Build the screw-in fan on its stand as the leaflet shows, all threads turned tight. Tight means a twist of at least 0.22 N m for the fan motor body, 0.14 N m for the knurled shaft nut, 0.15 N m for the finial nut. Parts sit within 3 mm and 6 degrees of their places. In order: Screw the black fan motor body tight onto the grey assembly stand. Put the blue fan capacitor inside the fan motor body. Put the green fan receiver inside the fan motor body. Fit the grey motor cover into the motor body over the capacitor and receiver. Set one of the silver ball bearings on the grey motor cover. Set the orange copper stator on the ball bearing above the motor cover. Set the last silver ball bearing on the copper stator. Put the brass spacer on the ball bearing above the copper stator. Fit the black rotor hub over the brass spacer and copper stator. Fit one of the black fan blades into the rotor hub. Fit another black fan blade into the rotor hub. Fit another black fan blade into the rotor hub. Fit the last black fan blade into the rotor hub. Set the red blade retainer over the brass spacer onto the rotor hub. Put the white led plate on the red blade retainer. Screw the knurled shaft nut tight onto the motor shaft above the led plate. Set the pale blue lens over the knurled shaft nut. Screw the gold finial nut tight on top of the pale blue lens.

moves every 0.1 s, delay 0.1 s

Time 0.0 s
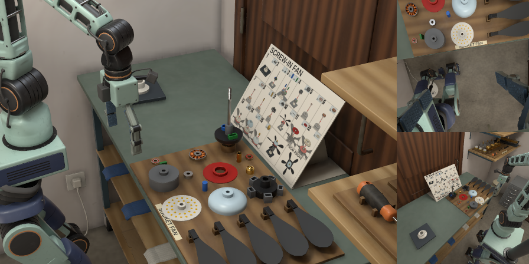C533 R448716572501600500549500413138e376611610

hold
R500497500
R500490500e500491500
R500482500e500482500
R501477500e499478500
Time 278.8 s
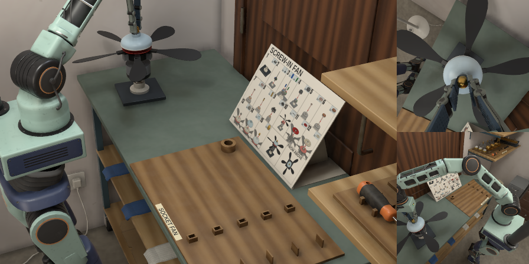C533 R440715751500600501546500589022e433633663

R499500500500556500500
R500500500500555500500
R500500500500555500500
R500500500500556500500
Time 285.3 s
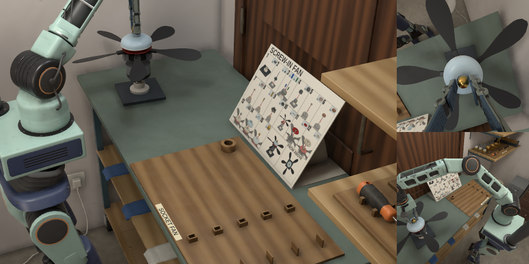C533 R440715751499600501470499595024e434633663

hold
hold
R500500500500507500500
R500500500500527500500
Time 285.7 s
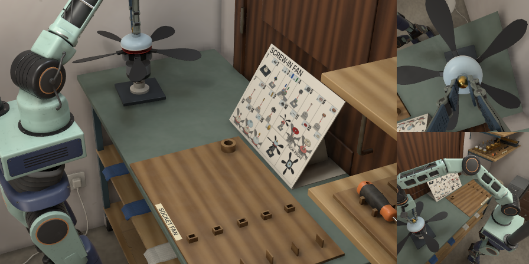C533 R440715751499600501469499595023e434633663

R500500500500545500500
R500500500500552500500
R500500500500554500500
R500500500500553500500
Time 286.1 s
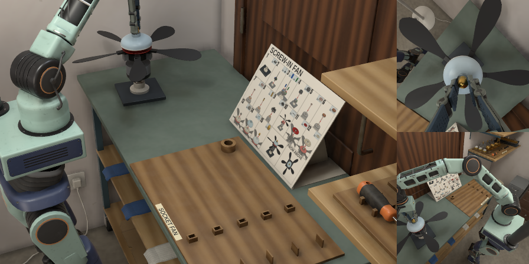C533 R440715751499600501527499596022e431631664

R499500500500554500500e493496501
R499500500500554500500
R500500500500553500500
R499500500500553500500
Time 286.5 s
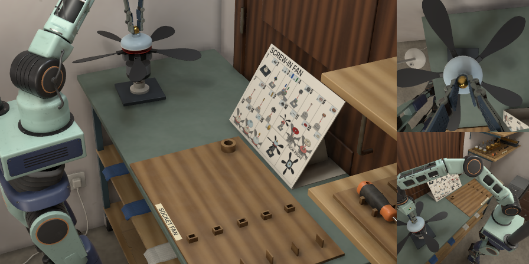C533 R440715751499600501589500546022e427629664

R499500500500554500500
R499500500500554500500
R499500500500554500500
R499500500500553500500
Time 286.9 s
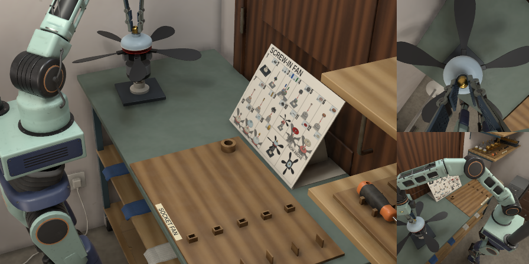C533 R440715751500600501594501467022e422628665

R499500500500553500500
R499500500500553500500
R499500500500553500500
R499500500500554500500
